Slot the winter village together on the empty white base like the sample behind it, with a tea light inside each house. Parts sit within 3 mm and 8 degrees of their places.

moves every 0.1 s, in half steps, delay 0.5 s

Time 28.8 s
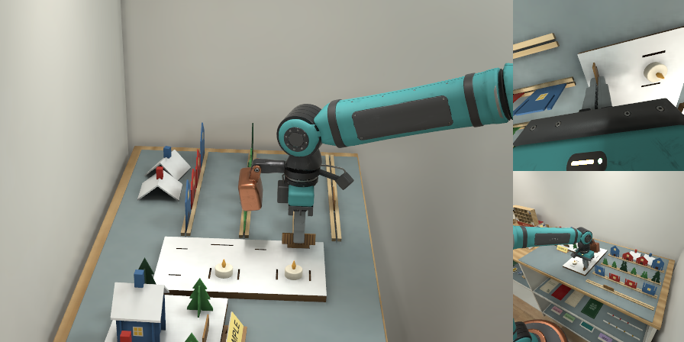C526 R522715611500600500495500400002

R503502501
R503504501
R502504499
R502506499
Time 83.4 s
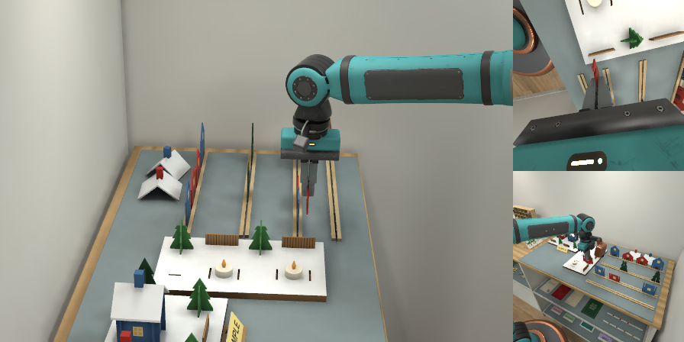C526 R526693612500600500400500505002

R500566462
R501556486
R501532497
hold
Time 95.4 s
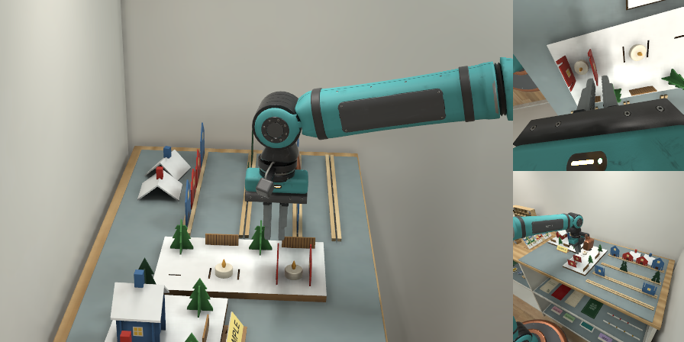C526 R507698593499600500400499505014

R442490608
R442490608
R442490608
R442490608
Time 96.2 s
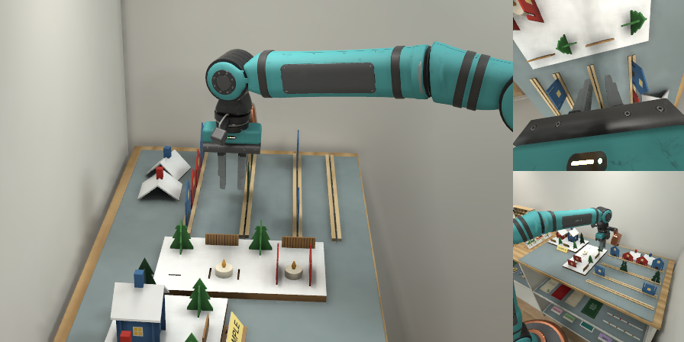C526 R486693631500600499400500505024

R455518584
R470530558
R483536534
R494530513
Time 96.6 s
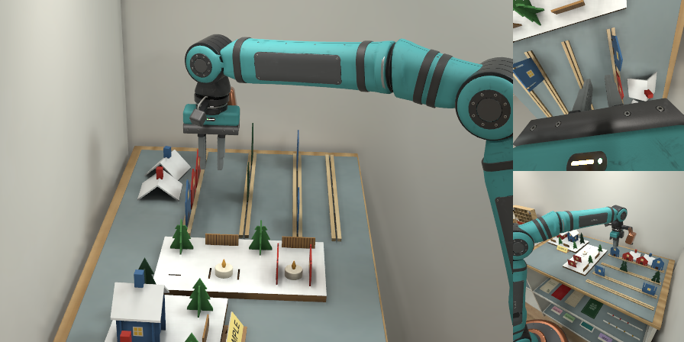C526 R475692650500600500400500505024

R499516503
hold
hold
hold
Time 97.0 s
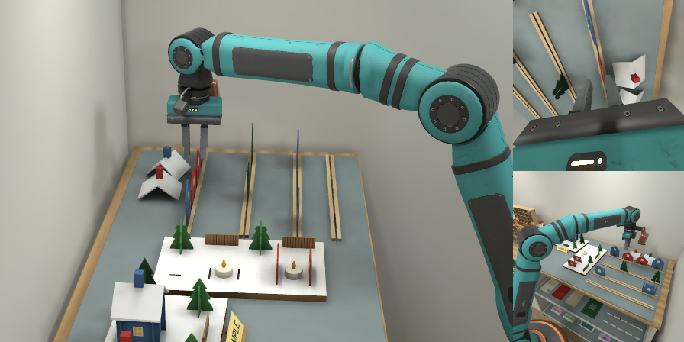C526 R467696664500600500400500505024

R502518499
R502536499
R502552499
R502548499
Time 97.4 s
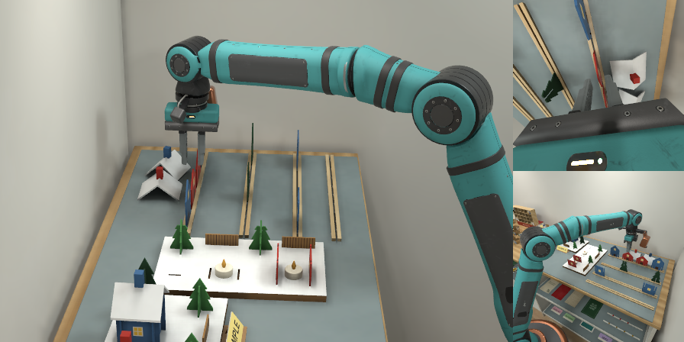C526 R466699665500600500400500505024

R503536498
R503518498
R503506498
hold
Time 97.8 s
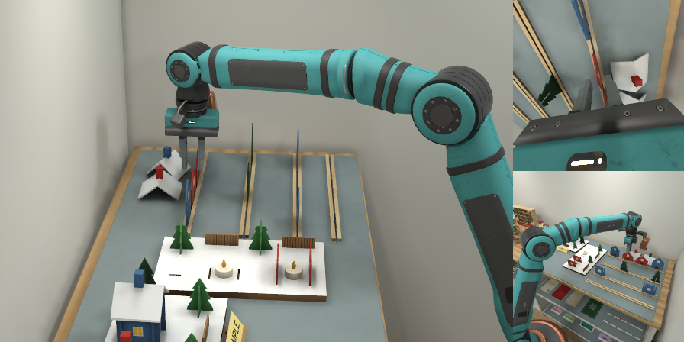C526 R466705665500600500400500505024

hold
R502496499500500500476
hold
hold
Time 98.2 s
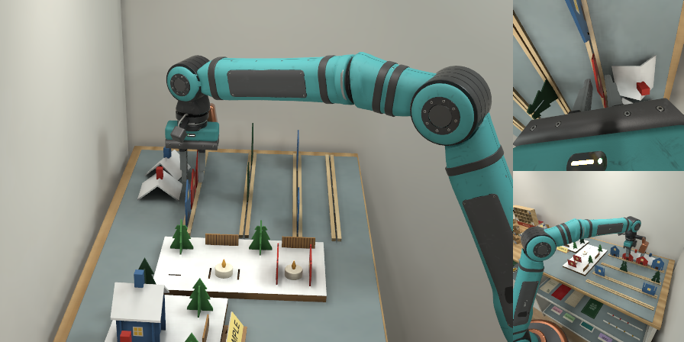C526 R466710665499600500400499505024

hold
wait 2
R502486499
R502466499
R506438494500492500500
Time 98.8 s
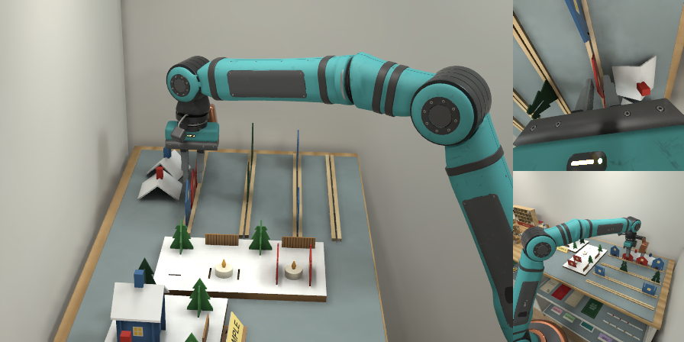C526 R466710665500600500400500505002

R511412484500476500500
R523402465500464500500
R535408443500456500500
R546426422500456500500
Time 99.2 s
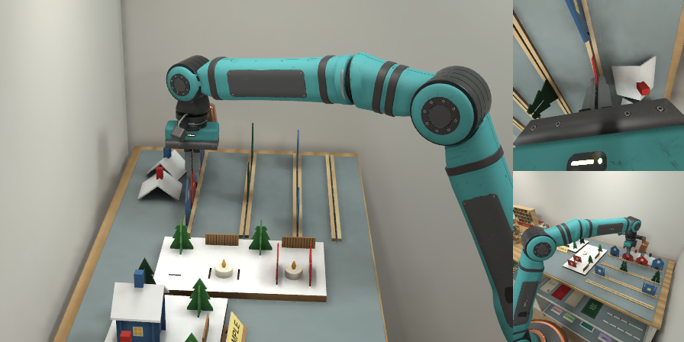C526 R466708665500600500400500505002

R555448410500454500500
R560466402500456500500
R562480398500456500500
R563486396500456500500
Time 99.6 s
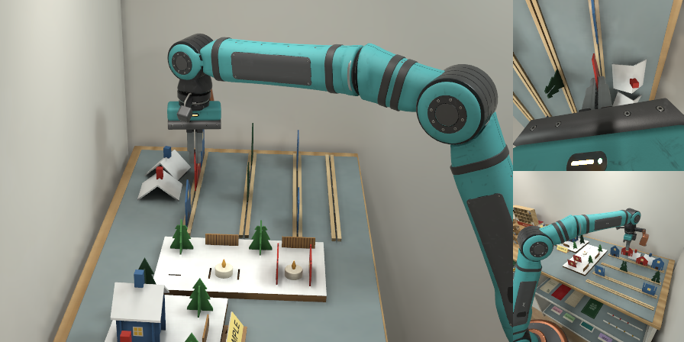C526 R469693660500600500401500487002

R563490396500454500500
R563492396500454500500
R563492396500456500500
R563492396500456500500
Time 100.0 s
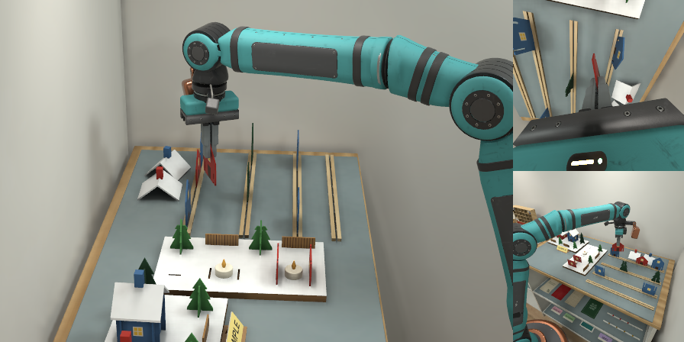C526 R479687644500600500408500460002

R563492396498456501500
R563494396498456501500
R563494396499456498500
R563492396499456498500
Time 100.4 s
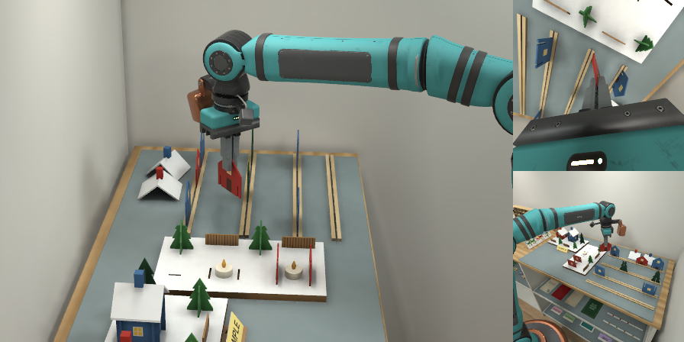C526 R490686626500600501423500437002

R563492396499456498500
R564496397498456501500
R562500398498456501500
R555512407498454501500
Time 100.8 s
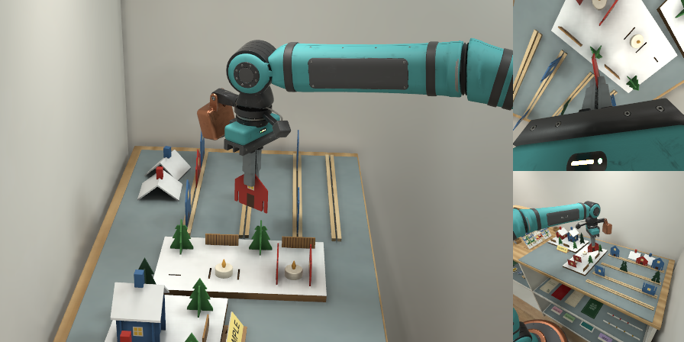C526 R501685608500600500443500418002

R544526423500454500500
R531538448500460500500
R518542472500470500500
R509534488497480499500
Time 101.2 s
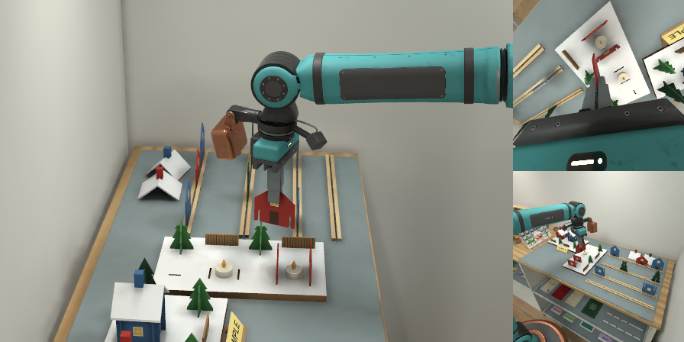C526 R512684590500600500467500406002

R503520498
hold
hold
hold
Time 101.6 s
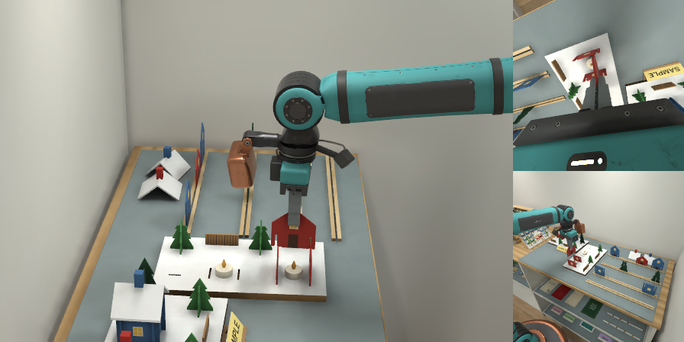C526 R518690580500600501491501400002

hold
R502502499
R503506501
R503510501
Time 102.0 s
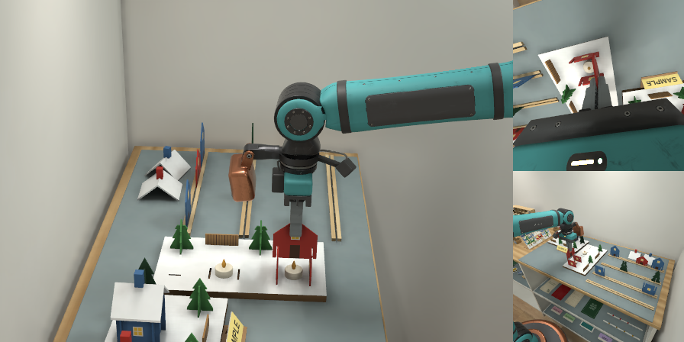C526 R518693579500600499496499400002

R503510501501502502500
R502510499
R502510499
R502510499500500500500
R502510499
R502510499
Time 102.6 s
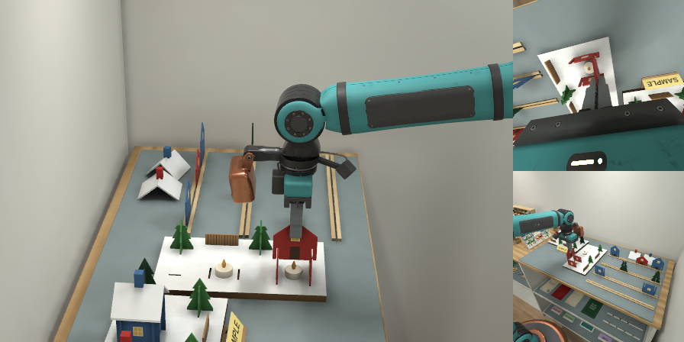C526 R518694579500600499496500400002

R502512499
R503512501
R503512501
R503510501
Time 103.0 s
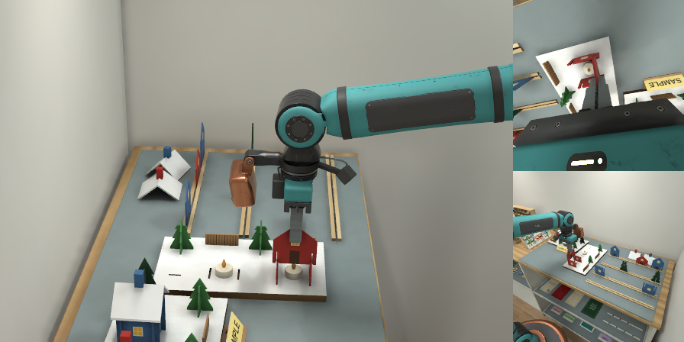C526 R518697579500600500495500400002

R502510499
R502510499
R502510499
R502510499
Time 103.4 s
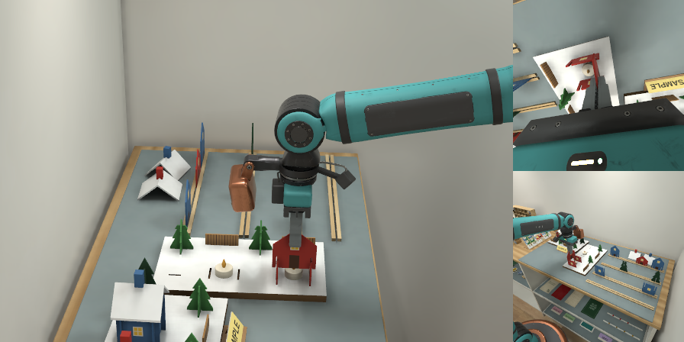C526 R518699579500600500495500400002

R502512499
R502512499
R503512501
R503510501
